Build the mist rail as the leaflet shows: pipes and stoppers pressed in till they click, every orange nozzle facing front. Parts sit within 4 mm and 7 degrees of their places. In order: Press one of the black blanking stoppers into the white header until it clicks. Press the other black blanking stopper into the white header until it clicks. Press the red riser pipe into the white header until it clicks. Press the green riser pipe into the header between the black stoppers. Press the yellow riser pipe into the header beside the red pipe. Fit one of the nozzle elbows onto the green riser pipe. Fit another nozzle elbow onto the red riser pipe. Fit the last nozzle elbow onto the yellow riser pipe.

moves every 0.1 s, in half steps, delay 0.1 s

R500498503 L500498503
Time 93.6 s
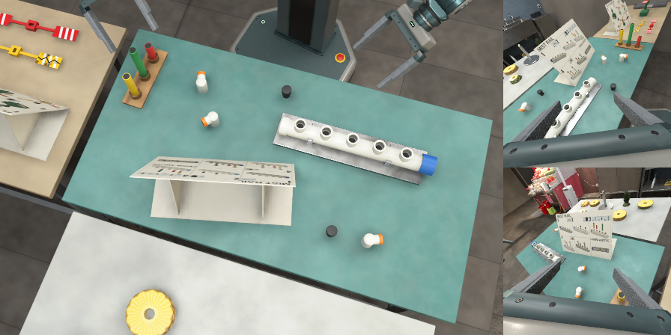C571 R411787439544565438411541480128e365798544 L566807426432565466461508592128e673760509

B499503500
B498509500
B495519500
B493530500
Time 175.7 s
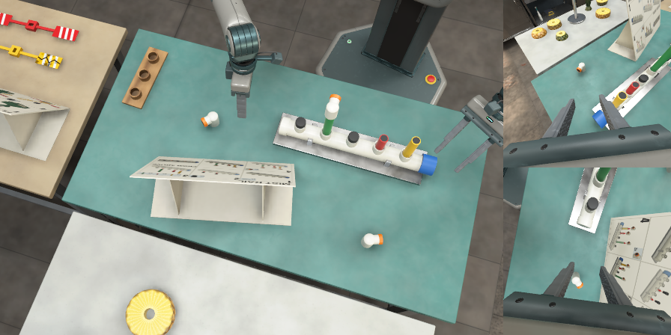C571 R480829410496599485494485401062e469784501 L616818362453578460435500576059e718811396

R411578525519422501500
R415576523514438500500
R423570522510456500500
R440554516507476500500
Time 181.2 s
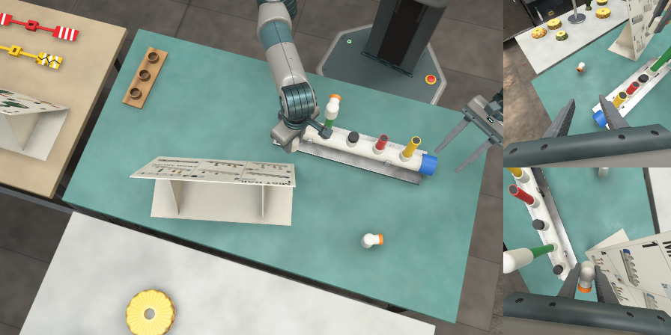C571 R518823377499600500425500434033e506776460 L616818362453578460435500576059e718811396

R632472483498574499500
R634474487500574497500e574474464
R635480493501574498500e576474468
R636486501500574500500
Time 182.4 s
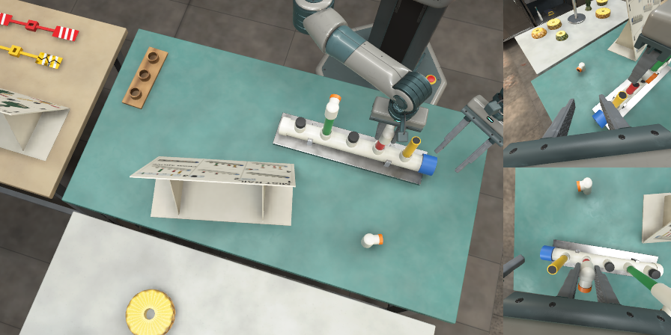C571 R579826383500600500404500529033e528771450 L616818362453578460435500576059e718811396

R502508514500502500500
hold
hold
hold
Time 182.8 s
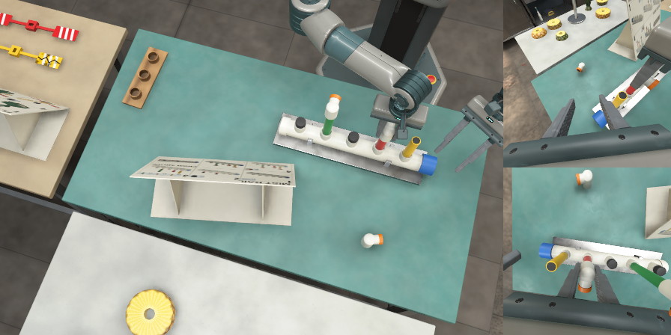C571 R580828385500600500405500530033e526772450 L616818362453578460435500576059e718811396

hold
hold
hold
R498496503
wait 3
R499506504
R499512504498498499500
R498518503
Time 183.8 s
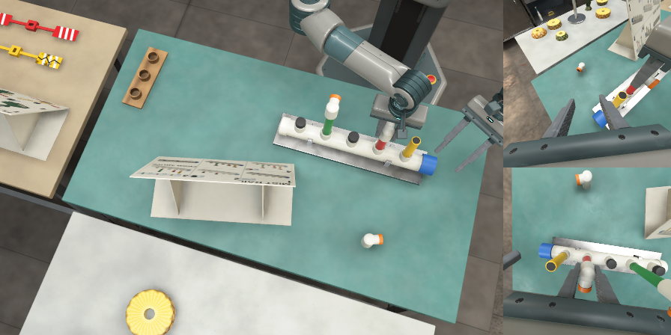C571 R580828385500600500405500530033e526772450 L616818362453578460435500576059e718811396

R499516502
R500516503
R500516503
R499518504
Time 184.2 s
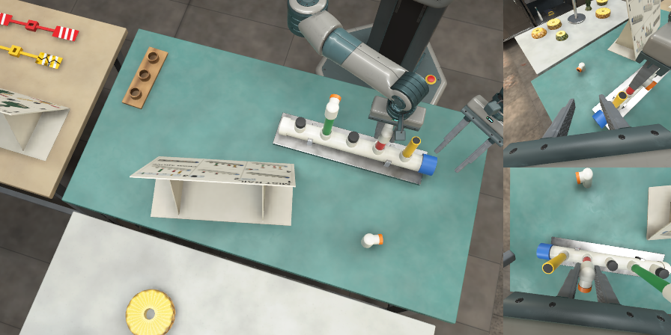C571 R580831385501600499404501530033e525774450 L616818362453578460435500576059e718811396

R499518504
R499518504
R500516503
R500512503
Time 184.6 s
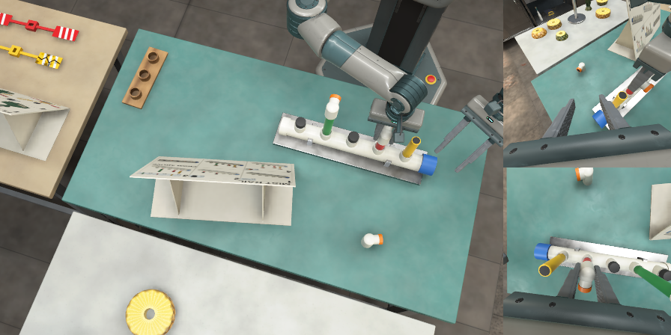C571 R580835385501600499404501529033e524776450 L616818362453578460435500576059e718811396

R500508503
hold
hold
R499502502500500500523
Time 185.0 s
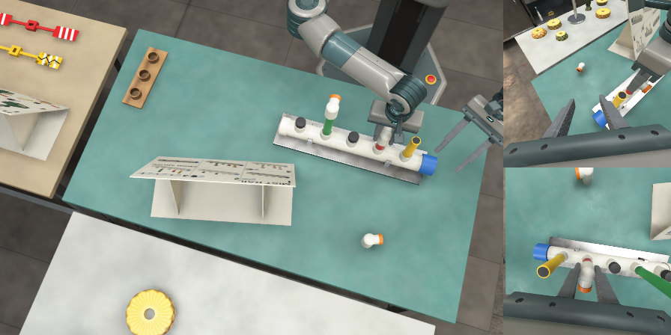C571 R580836385500600499404501530033e524777450 L616818362453578460435500576059e718811396

R499500502
hold
R499494504
hold
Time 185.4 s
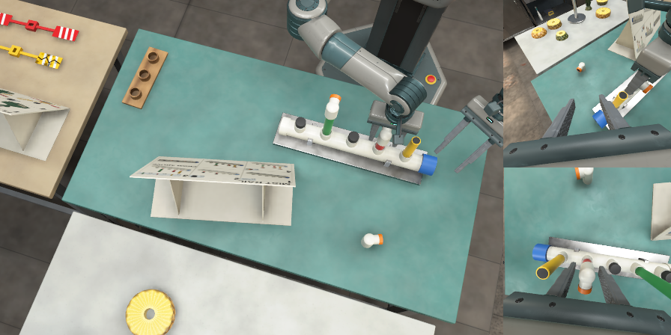C571 R580836385500600500404500530056e525777450 L616818362453579460435500576059e718811396

R499496504
hold
hold
hold
R500476503 L487506491500502500500
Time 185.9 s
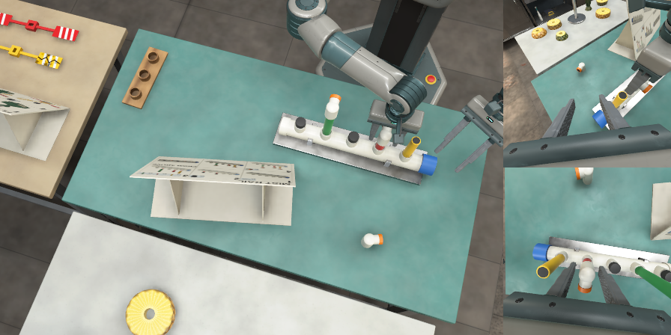C571 R580836385500600500404500530056e524777450 L616818362453578460435500576059e718811396

R499450504 L473518476501504498500
R498412503497498500500 L452534454501512496500
R491388506493496500500 L438544439503522492500
R483372510488492499500 L427550431501532491500
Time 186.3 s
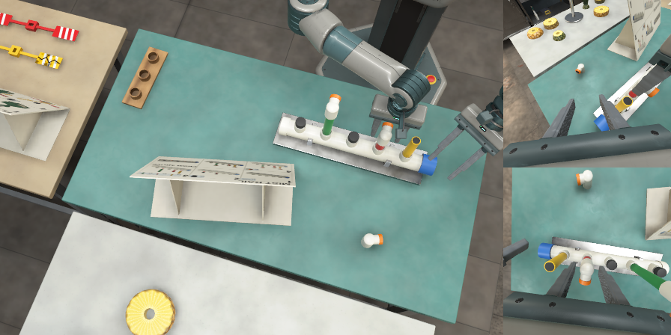C571 R580826385500600499404501529056e525773450 L610822357452579463439501579059e714813394

R470370518481488499500 L422552427503536490500
R453378528476484500500 L420554426501540491500
R436390538471482499503 L420552426502540494503
R416414549471482499500 L420554426502542494500
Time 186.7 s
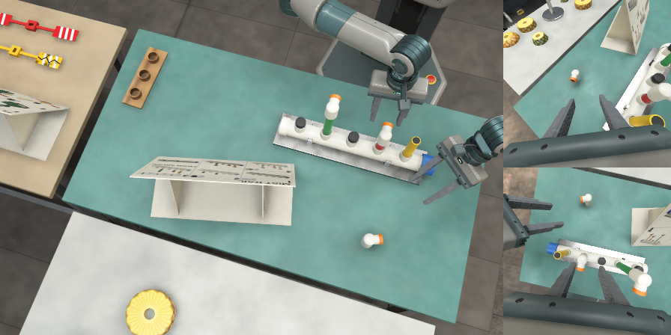C571 R574805388501599487402504522058e519761456 L597832344450583476458501591059e701816389

R403436557471482499500 L420552426501542496500
R393462564472482502500 L421552424500542497500
R388484568472484502500 L424552427500540500500
R390504569470484504500 L430546433500532500500
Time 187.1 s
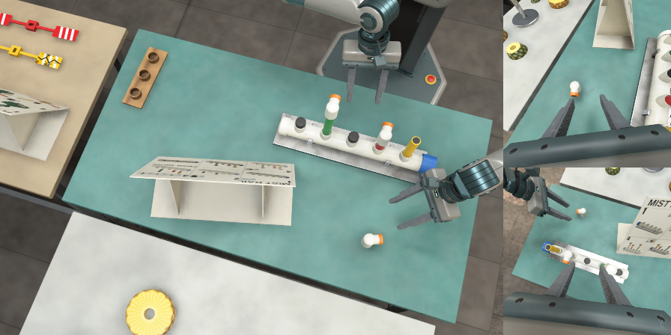C571 R557794397503595469401506510059e499757471 L583841330448585491483500599062e683817385

R391520567470484504500 L440540440499522502500
R392532566472482505500 L452530454497512500500
R395544565472484505500 L467520467497506500500
R400554562472484505500 L481508482
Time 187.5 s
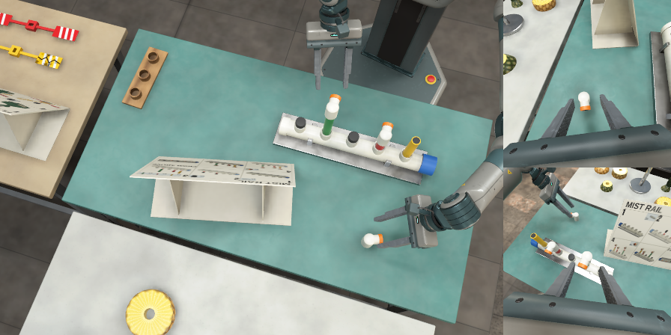C571 R538798409505588453400505498059e478765491 L573849320447585499496499600062e665813384

R407562559474486506500
R419568553479490505500
R433570543487494505500
R455562529493496503500
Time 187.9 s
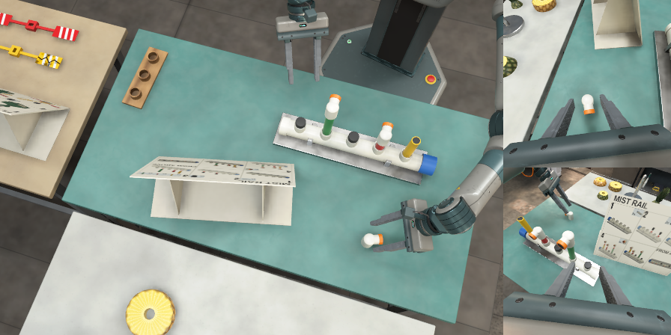C571 R522809418506580440400501490059e464780515 L571850318447585498497500600062e661812384

R476550517
R493528507
R500512503500500500500
R502500501
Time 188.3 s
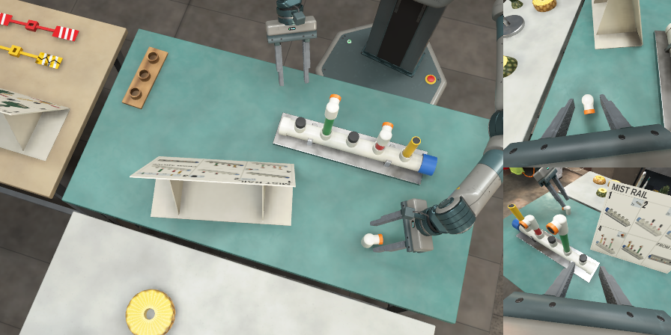C571 R517817421507579439401500489059e460787525 L571850318447585498497500600062e661812384

hold
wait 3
R504498501
hold
hold
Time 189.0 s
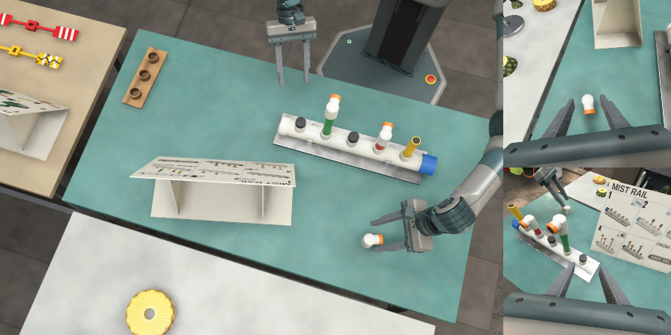C571 R517817421507579439401500489059e460788525 L571850318447585498497500600062e661812384

hold
L493514503500500500497
L484532501500498500495
L479556502
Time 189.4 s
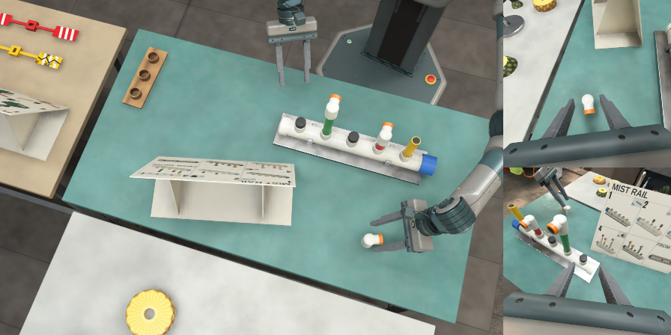C571 R518817421507579439401500489059e460788525 L571850318447585498497500600059e660812384

L480566501
L487560501500498500500
L492544501
L499524502
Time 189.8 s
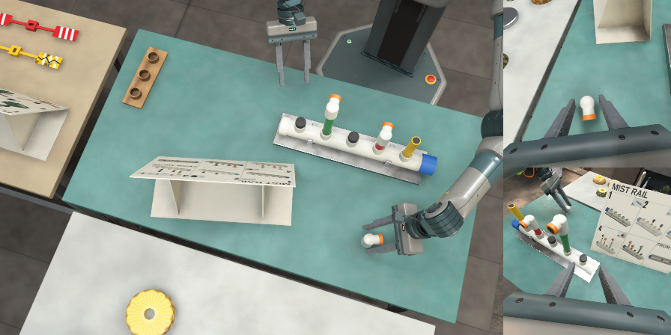C571 R517817421507579439401500489059e460788525 L567861318447585498496500600057e657816385

L500510503
hold
L503498502500500500460
L503498502500500500460
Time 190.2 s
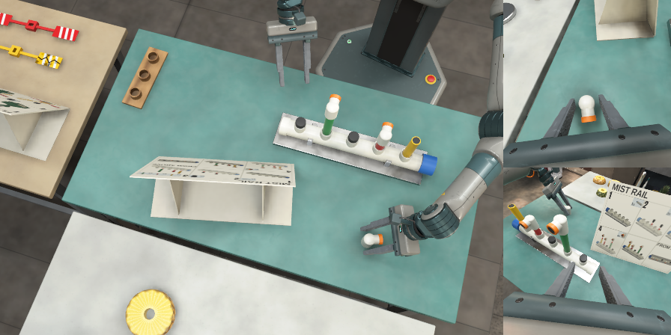C571 R518817421507579439401500489059e460788525 L567864318447585498495500600057e657818385

L502498501500500500460
L502496501500500500490
L500496503500500500490
L500496503500500500490
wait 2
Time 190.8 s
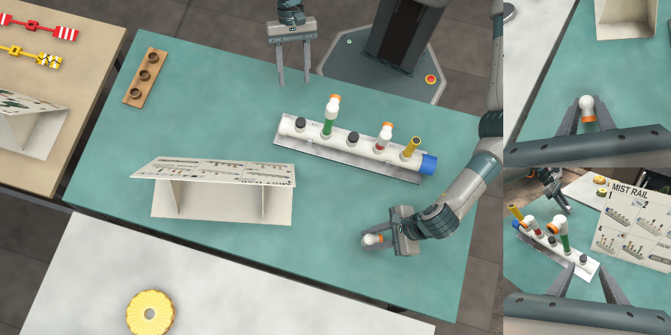C571 R517817421507579439401500489059e460788525 L567864318447585498495500600033e656818385

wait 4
L502498504
hold
hold
hold
L502476504
L506454509500498500500
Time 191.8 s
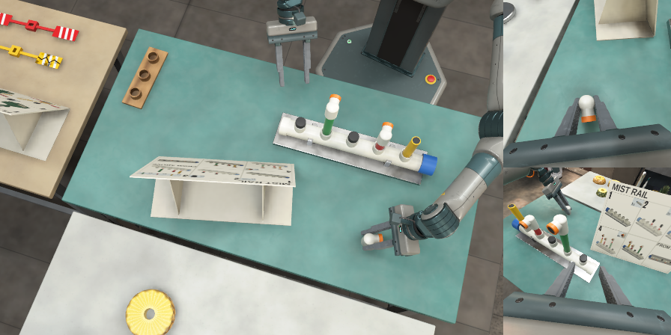C571 R518817421507579439401500489059e460788525 L567864318447585498495500600033e657818385

L513426526501488498500
L524412546502480494500
L530414558503470492500e552494495
L533422560506464492500
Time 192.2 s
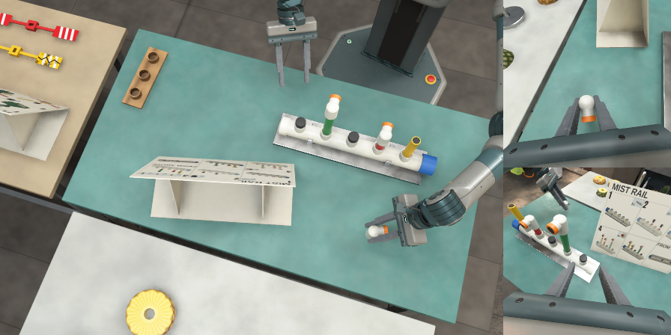C571 R518817421507579439401500489059e460788525 L569852323449586494487500599033e662816384

L532434559506458492500
L533438558505456493500
L532440559503456492500
L533442560502456494500
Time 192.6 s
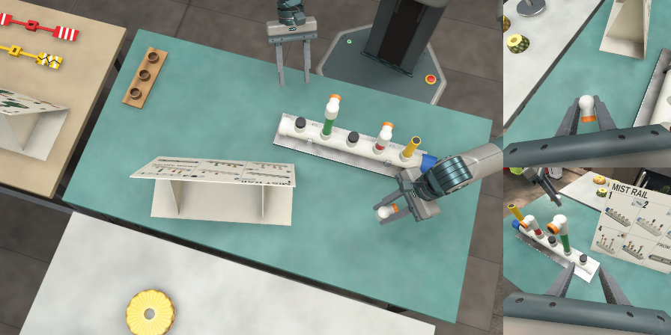C571 R517817421507579439401500489059e460788525 L575841333456588484463499593033e671815384

L534444563502456494500
L534446563501456496500
L535448564500456497500
L535448564498456499500e511474495
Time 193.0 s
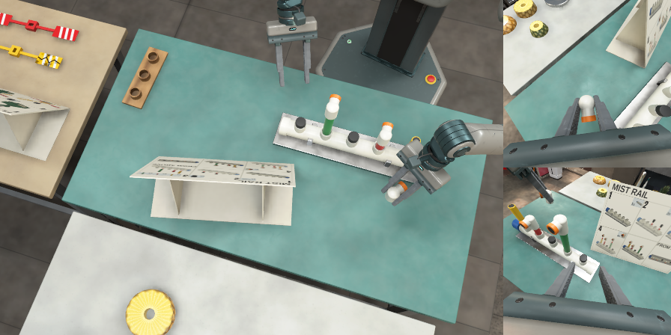C571 R518817421507579439401500489059e460788525 L581831343464589473440500580033e676812384

L537448565497456500500e517454493
L536450567496456502500e526434491
L537450568496458502500e523424492
L537452568495458504500e519418494
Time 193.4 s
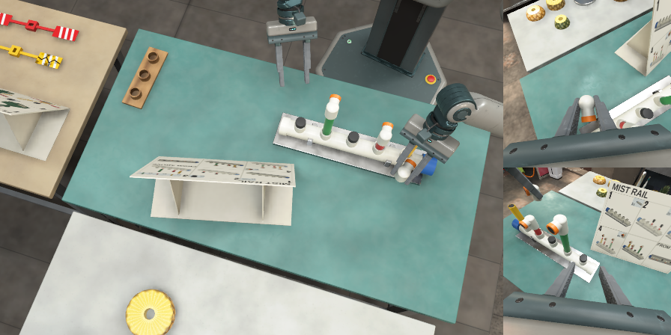C571 R518817421507579439401500489059e460788525 L587822355472588462421501561033e679805383

L538454574495458504500e513418495
Re501500498 L540458578494458505500e511412498
L541468581497466505500e513416502
L539478577497474505500e517424504
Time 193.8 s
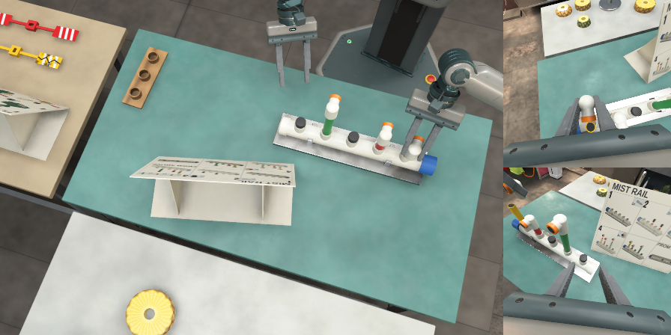C571 R518818421507579439401500489059e460788525 L593815367480586452408501539033e683791382

L530500561e520440507
L518514540500492500500e517456504
L509516519
hold
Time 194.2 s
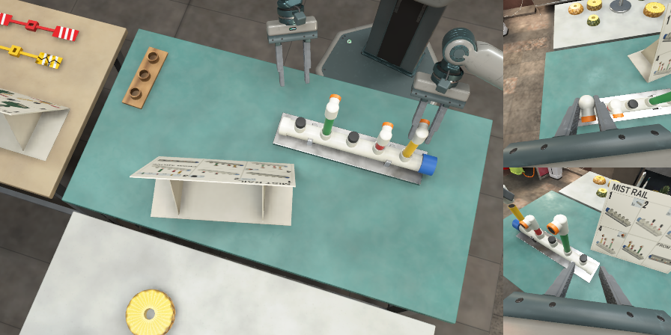C571 R518817421507579439401500489059e460787525 L598815377484585449405500530033e686779383

hold
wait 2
L502504501502500501500e504500501
L502512501e509496501
L502516501e510490503
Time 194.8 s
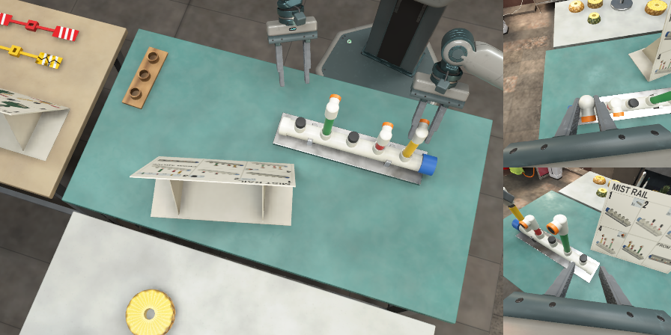C571 R518817421507579439401500489059e460787525 L598816377484585450405500530033e687777383

L502516501e508490503
L500514503e504498501
L500516503
R502498501 L500518503
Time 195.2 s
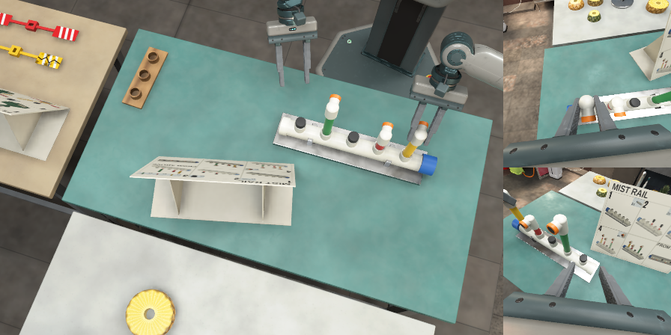C571 R518817421507579439401500489059e460787525 L598819377484585450405499530033e688776383

L503520502
L503518502
L500516503
L500512503
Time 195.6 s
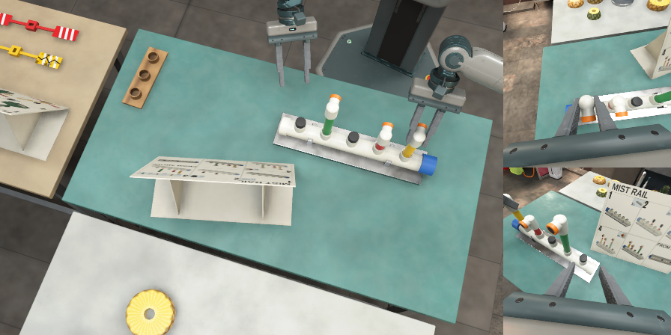C571 R518817421507579439401500489059e460787525 L598823377484585450405499530033e689778383

L500508503
hold
L500504503503500500500
hold
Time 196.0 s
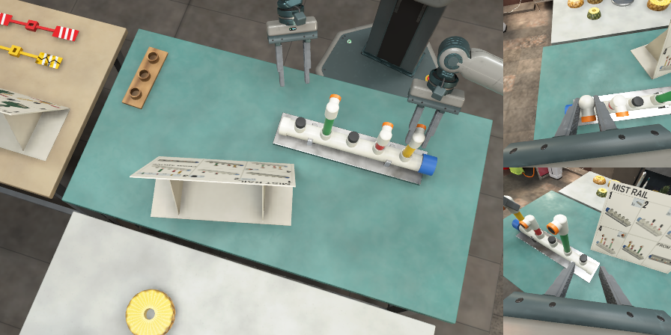C571 R518817421507579439401500489059e460787525 L598824377484585450405499530033e688779383

hold
hold
L500502503502500501523
L502500501
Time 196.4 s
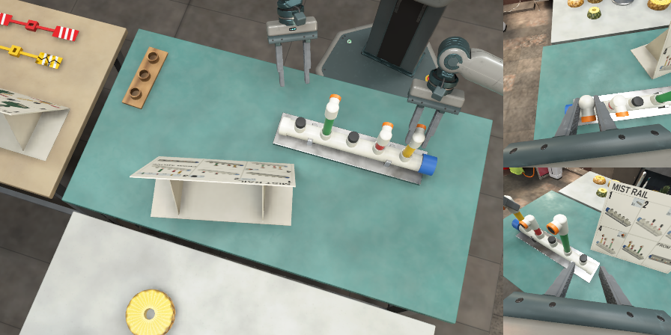C571 R518817421507579439401500489059e460787525 L598824377484585450405499530033e688779383

L502498501
hold
hold
hold
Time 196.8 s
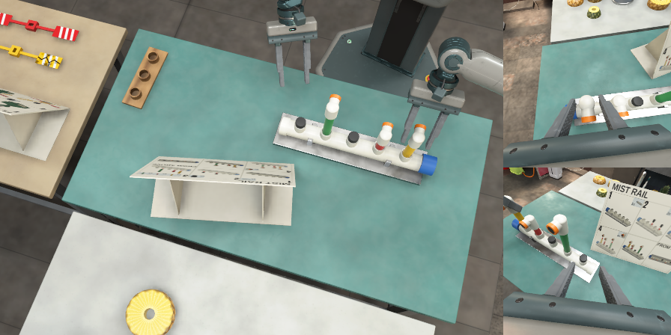C571 R518817421507579439401500489059e460787525 L598824377484585451405499530056e689779383

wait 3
L500478503
L500456503
L500434503
L504426505498500499514e497454505
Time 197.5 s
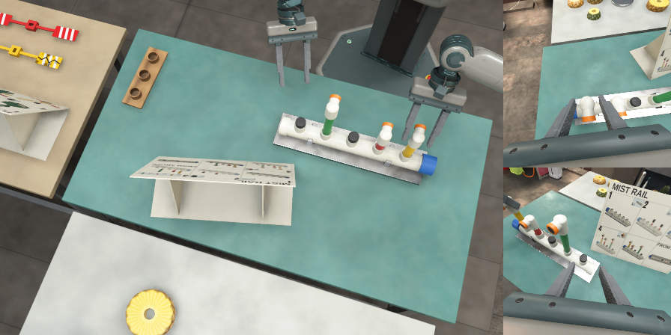C571 R518817421507579439401500489059e460787525 L598820377483585451405499530056e688777383

L515426523e506434512
L529428545500500500528e519422518
L545432571e532410528
L555438585500500500515e534420529
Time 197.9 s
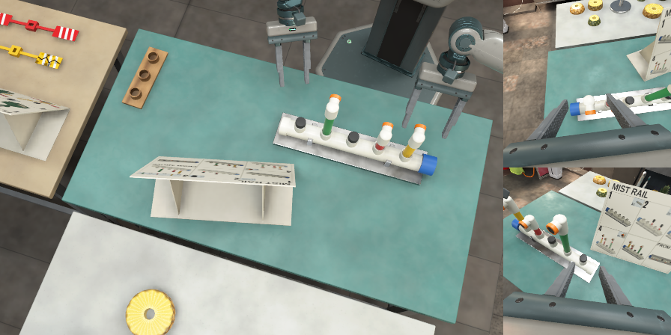C571 R517817421507579439401500489059e460787525 L601807382484585450405499530093e689767385

L558448588e531430529
L554456580e531434532
L541468563e526446526
L529478545e516464519
